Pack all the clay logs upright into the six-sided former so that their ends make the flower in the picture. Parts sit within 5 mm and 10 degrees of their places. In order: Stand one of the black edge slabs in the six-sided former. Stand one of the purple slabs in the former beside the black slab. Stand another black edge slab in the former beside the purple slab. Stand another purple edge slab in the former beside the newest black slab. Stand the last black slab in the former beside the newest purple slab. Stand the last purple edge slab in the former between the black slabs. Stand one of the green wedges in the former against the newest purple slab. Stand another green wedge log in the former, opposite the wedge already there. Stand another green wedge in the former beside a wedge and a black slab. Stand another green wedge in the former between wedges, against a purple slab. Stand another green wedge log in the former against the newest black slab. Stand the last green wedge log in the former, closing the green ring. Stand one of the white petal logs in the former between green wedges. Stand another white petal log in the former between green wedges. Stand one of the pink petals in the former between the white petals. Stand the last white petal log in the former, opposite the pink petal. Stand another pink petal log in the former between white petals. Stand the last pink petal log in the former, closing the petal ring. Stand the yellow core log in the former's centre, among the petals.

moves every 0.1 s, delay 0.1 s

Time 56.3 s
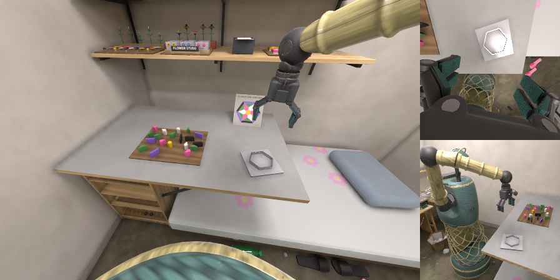C540 R559569362500600499591500459112e605470260 E524539

hold
B500500498
B500500492
B500500483
B500500474
B500500467
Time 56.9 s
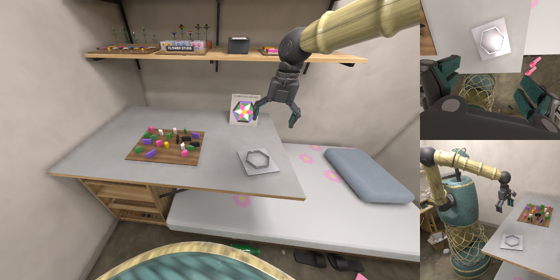C540 R559569361500600499591500459112e605470260 E524539

R501500499 B500500460
B500500452
B500500445
B500500439
B500500434
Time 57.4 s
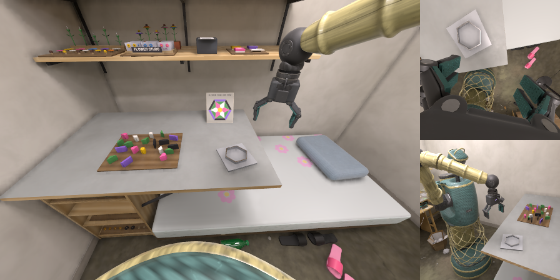C540 R559569361500600499591500459112e606470259 E524539

R500499500 B500500429
B500500425
R501500499 B500500422
R500500499 B500500421
B500500419
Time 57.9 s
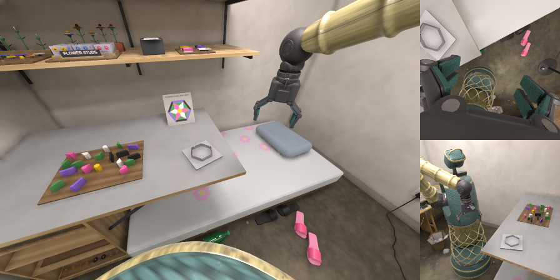C540 R560569361500600499591500459112e606470259 E524539

B500500418
B500500418
B500500418
B500500422
B500500424
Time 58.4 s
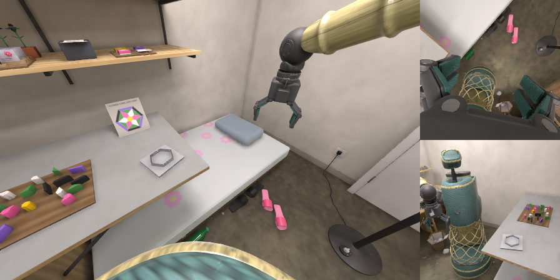C540 R559569361500600499591500459112e604470263 E524539

B500500428
B500500433
B500500438
B500500444
B500500451
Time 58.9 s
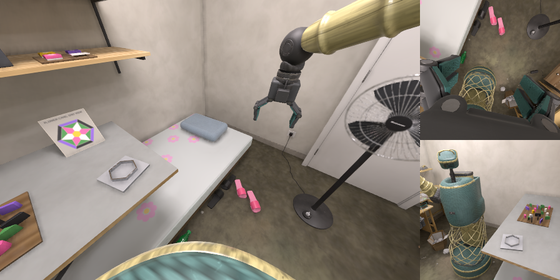C540 R560569361500600499591500459112e605470262 E524539

R499500501 B500500458
B500500465
B500500473
R498500500 B500500481
B500500490
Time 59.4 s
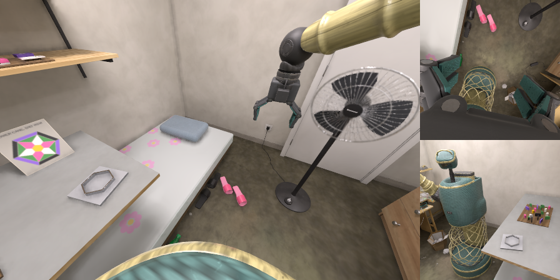C540 R559569361500600499591500459112e605470260 E524539

hold
R499500501
hold
hold
hold
B496500498
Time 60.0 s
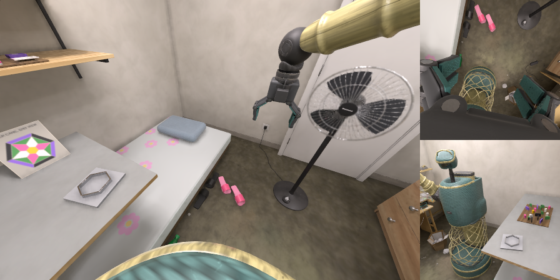C540 R559569362500600499591500459112e605470260 E524539

B487500496
B477500493
B468500490
B459501487
B452501484
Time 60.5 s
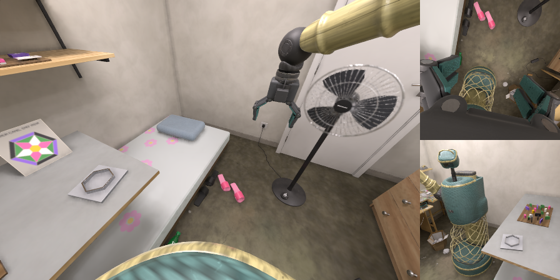C540 R559569362500600499591500459112e604470256 E524539

B445501483
B439501482
B435501481
R500499499 B432501479
B431501478
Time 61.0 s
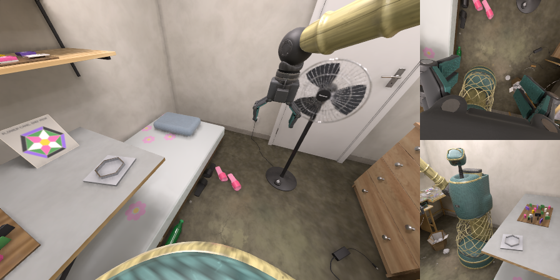C540 R559569362500600499591500459112e605470260 E524539

B431501479
B434501479
B438501480
B442501482
R499501501 B449501484
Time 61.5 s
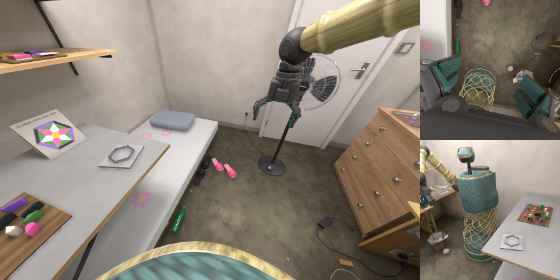C539 R559569362500600499591500459112e604470257 E524539

R499501501 B456501487
B465501490
B475500493
B484500496
hold
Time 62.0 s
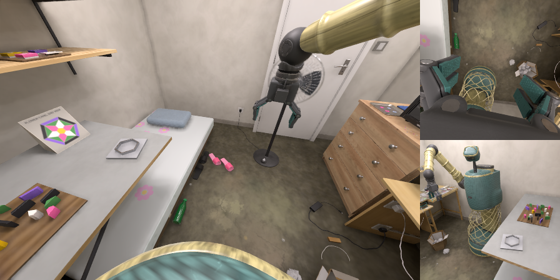C539 R559569362500600499591500459112e605470259 E524539

hold
hold
hold
hold
hold
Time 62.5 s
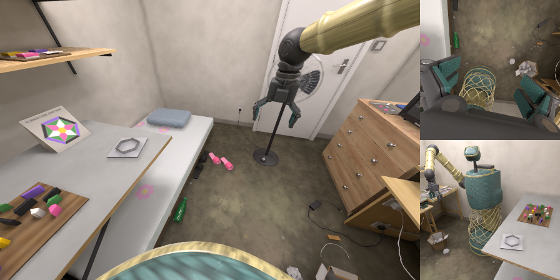C540 R559569362500600499591500459112e605470260 E524539

hold
B500500502
B500500507
B500500515
B500500522
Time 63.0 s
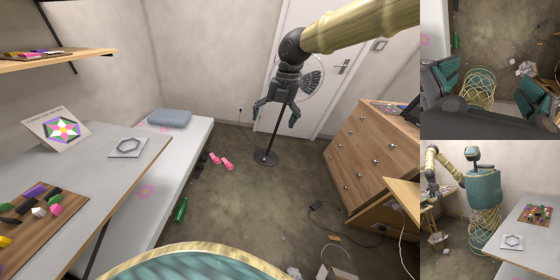C540 R559569362500600499591500459112e605470260 E524539

R499500501 B500500529
B500500536
R498500500 B500500543
B500500549
B500500556
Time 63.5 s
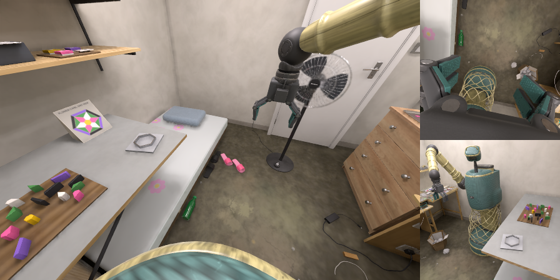C540 R559569362500600499591500459112e604470262 E524539

B500500561
R499500501 B500500566
B500500570
B500500573
B500500576
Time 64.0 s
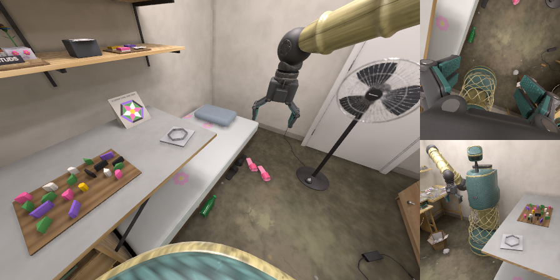C540 R558569362500600499591500459112e603470263 E524539

B500500580
B500500581
B500500583
B500500584
B500500584
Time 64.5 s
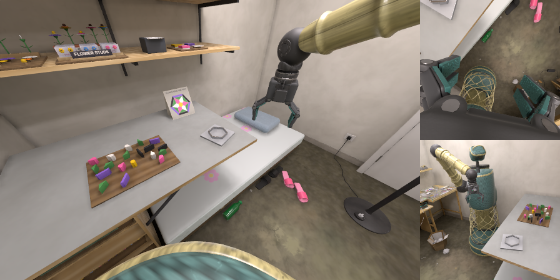C540 R558569362500600499591500459112e605470260 E524539

B500500584
B500500583
B500500580
B500500577
B500500574
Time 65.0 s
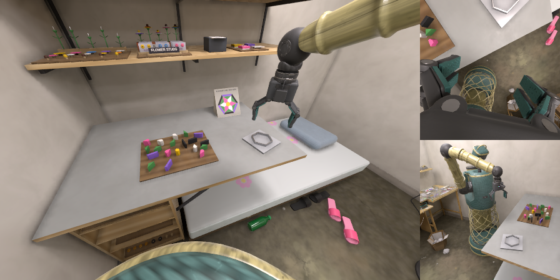C540 R558569362500600499591500459112e603470263 E524539

B500500571
B500500565
B500500561
B500500556
B500500550
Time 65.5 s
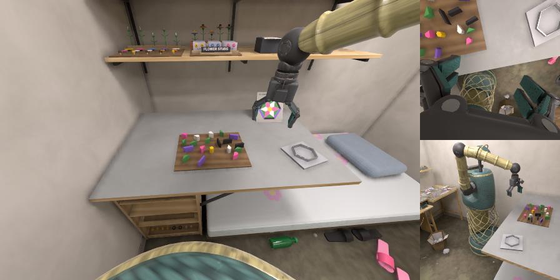C540 R558569362500600499591500459112e605470260 E524539

B500500544
R501499499 B500500537
B500500530
B500500523
B500500516
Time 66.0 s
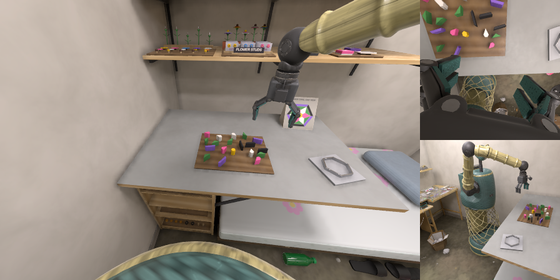C540 R559569362500600499591500459112e605470261 E524539

R501500499 B500500509
hold
hold
hold
hold
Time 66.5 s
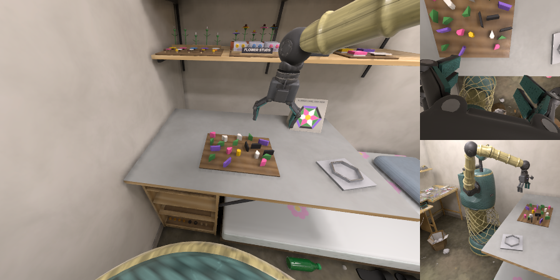C540 R559569361500600499591500459112e605470260 E524539

E498500
E481503
E451507
E418512
E396515
E393515
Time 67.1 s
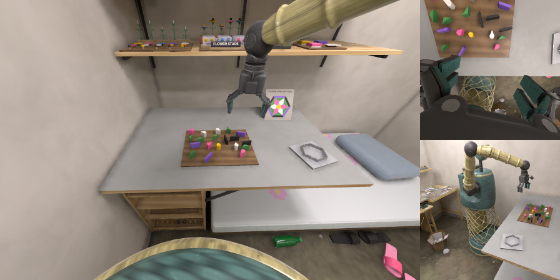C542 R519568373500600499599500486112e592469288 E508542

E410512
E443508
hold
hold
hold
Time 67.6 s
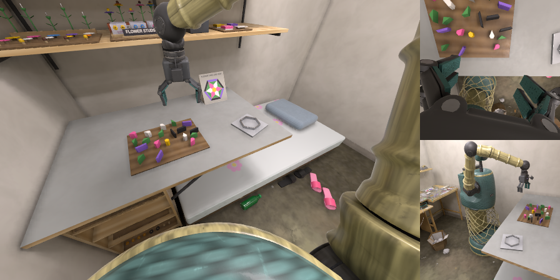C544 R473567372500600499598500518112e569468314 E490544

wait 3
R499499500
R499495500e499495500
R500488499e500488500
R501481499e501481500
R500475500e501478499
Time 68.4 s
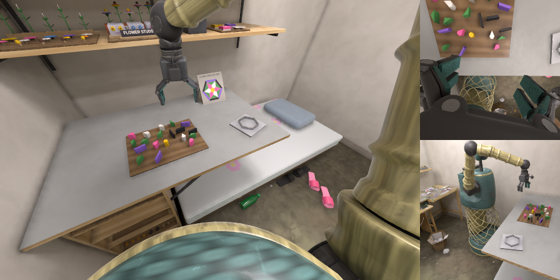C545 R472567372500600499598500518112e569466314 E490544

R500473500e500477498
R500476500e500478499
R500479500e500479500
R499480500e500480500
R499481500e500480500
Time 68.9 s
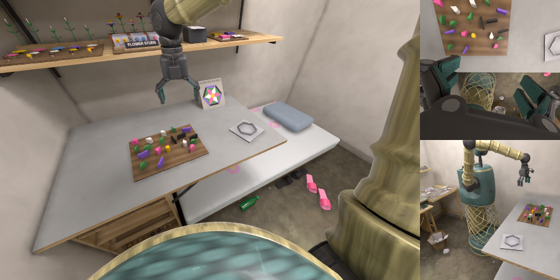C545 R473565372500600499598500518112e569466314 E490544

R500484499e499481502
R500490499e499485502
R500497500
hold
hold
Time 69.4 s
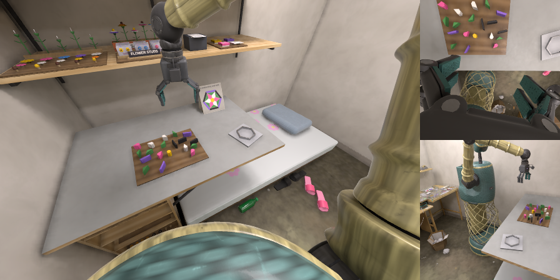C545 R473567372500600499598500518112e568468315 E490544

hold
hold
R495512505500498500500
R490526511501495500460
R485537516501493500460e484516525
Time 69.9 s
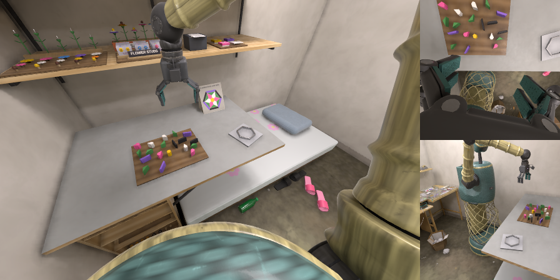C544 R472569373500600499598500519112e567468316 E490544

R483542518500492500460
R483544519500492501460
R483545519501492501460
R482545518501491500461e479526529
R482545518501491500500e480528530
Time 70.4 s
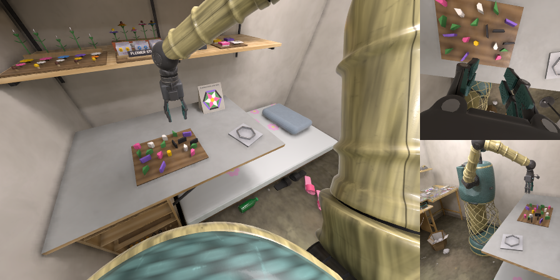C545 R463591382500600500594500533046e556479330 E490544

R483545519500491501500
R483545519501492501500
R482545519501492500500
R482544519501491500500e479534524
R483544519501491501500e481536524
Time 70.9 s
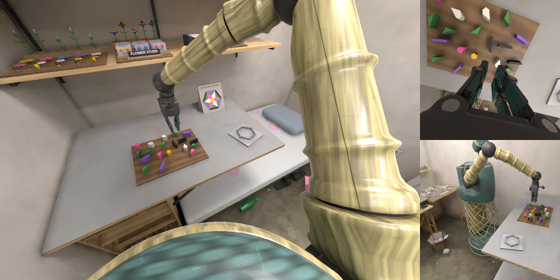C545 R454616392500600499588500548019e543495346 E490544

R484545519501492501500e480536521
R485540516501493500500e481532517
R487535513501494500500
R491526509501496501500
R495519506501498501500
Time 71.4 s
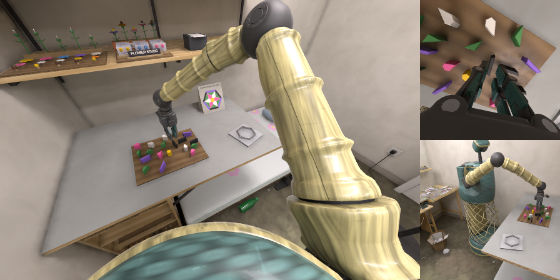C545 R445640402501600499579500561019e532516357 E490544

R498510503
R499504500
hold
hold
hold
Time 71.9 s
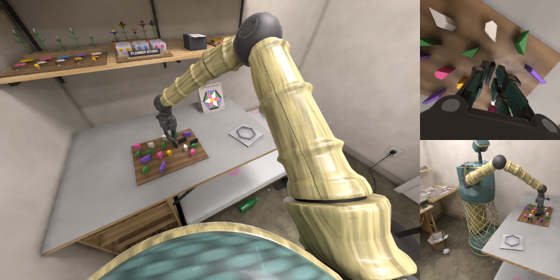C545 R444644403500600500579500562019e531518358 E490544

R501500501
R502500500
R505503496
R507505494499499500500
R505505495
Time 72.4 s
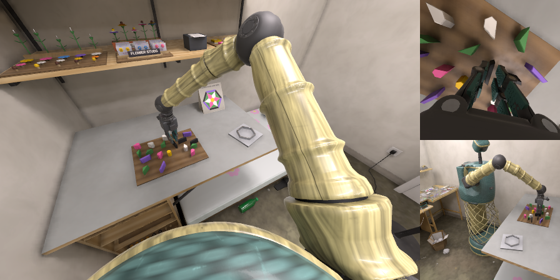C545 R446645402500600500578500562019e532517358 E490544

R502506498500500500500
R500508500
R499510500
R500509499
R500506499e500505503
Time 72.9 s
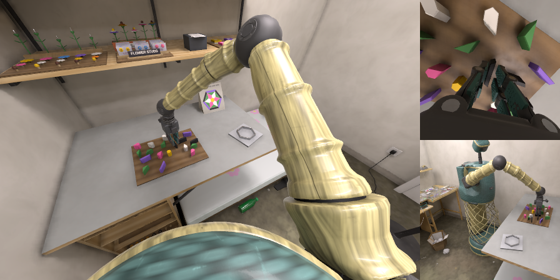C545 R446650401500600500578500562019e531519359 E490544

R500503499
hold
R499500500
R499500500500500500488
hold
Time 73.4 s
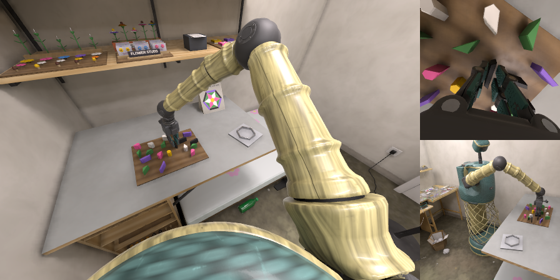C545 R446651401500600500578500562014e531520359 E490544

hold
hold
hold
R500500500500500500497
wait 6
R499489500
R499479500
R500472499
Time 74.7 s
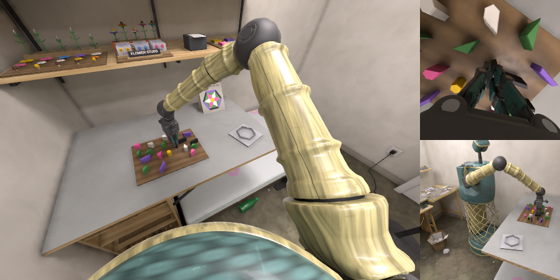C545 R446648401500600500578500562009e532518358 E490544

R500473499e507487494
R499482500e505493497
hold
hold
R501500500
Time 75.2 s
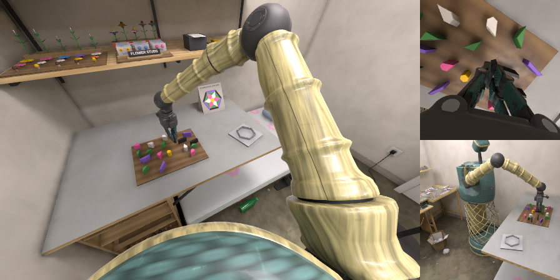C545 R446639401500600500578500562009e534514357 E490544

R504499501
R515499505500498500500
R529499510500496500500
R541499514500494500500e535499503
R549498515500493500500e542500503
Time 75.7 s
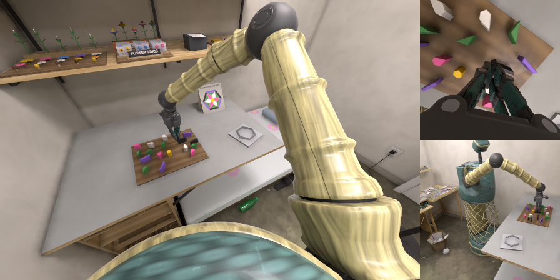C545 R455639404500600500576500565009e544513357 E490544

R552498516500492499500e544500502
R551498517500492499500e543501501
R551499517500493500500e543502499
R553499517500493500500e543502497
R553498516500493499500e542504497
